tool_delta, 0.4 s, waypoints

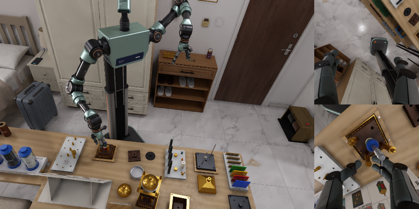R -300 1245 906, 3 100 -4, 83 -5 -56, 24, tips 0 -21 145, 12 20 146, -12 20 147. L 251 796 1385, 0 100 0, -81 0 -59, 126, tips 0 75 145, 12 -74 147, -12 -74 147. Base. Camera 1377, 6 67 74, 100 -9 0

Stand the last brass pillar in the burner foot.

R473476461503501499501t500499500i500500500m500500500 L500500500500500500500 B500500500
